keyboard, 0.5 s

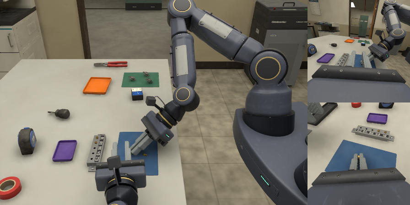R -57 567 642, -70 63 -32, -41 0 91, 5. L -84 471 542, -10 0 99, 99 -1 10, 19. Camera 585, 0 53 85, 100 0 0

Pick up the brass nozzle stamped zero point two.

R> a2 r25 q4 l1 x1 L> w2
